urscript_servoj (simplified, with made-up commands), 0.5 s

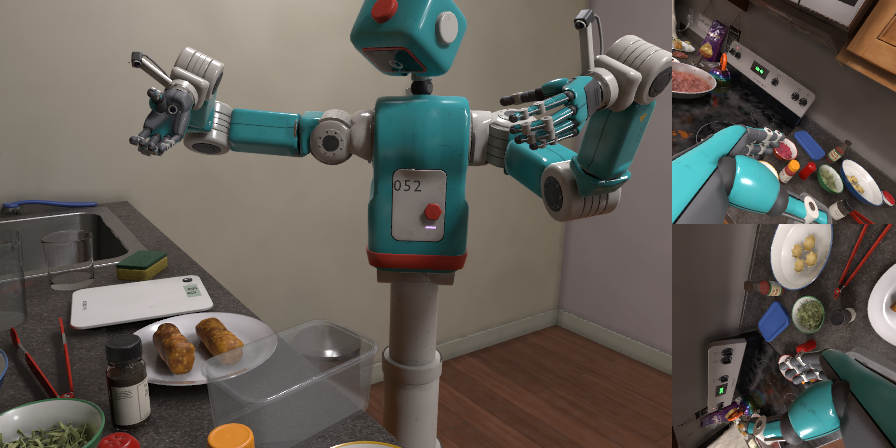R joints -6 91 36 110 -108 59 7, 380 -337 398, 98 15 15, 19 -31 -93, 49, tips 10 2 83, 14 61 83, 3 61 83, -8 61 80, -18 62 71. L joints 72 17 -3 78 69 -89 65, 430 79 413, -7 -97 -24, -98 2 20, 63, tips 10 8 81, 14 -69 82, 3 -70 83, -8 -70 80, -19 -69 68. Torso joints 623. Camera 1052 -32 455, -96 -11 -26, -11 99 0
right: servoj([-0.1112, 1.5882, 0.6238, 1.9185, -1.8792, 1.0215, 0.1288])
right: rq_move(58)
right: set_thumb([0.010, 0.002, 0.083])
right: set_index([0.014, 0.061, 0.083])
right: set_middle([0.003, 0.061, 0.083])
right: set_ring([-0.008, 0.061, 0.080])
right: set_little([-0.018, 0.062, 0.071])
left: servoj([1.2577, 0.2955, -0.0570, 1.3531, 1.2065, -1.5586, 1.1334])
left: rq_move(0)
left: set_thumb([0.010, 0.008, 0.081])
left: set_index([0.014, -0.069, 0.082])
left: set_middle([0.003, -0.070, 0.083])
left: set_ring([-0.008, -0.070, 0.080])
left: set_little([-0.019, -0.069, 0.068])
set_torso([0.623])

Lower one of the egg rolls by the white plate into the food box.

right: servoj([-0.1710, 1.5201, 0.5420, 1.8048, -1.5997, 0.7149, 0.2885])
right: rq_move(53)
right: set_thumb([0.010, 0.001, 0.083])
right: set_little([-0.018, 0.063, 0.071])
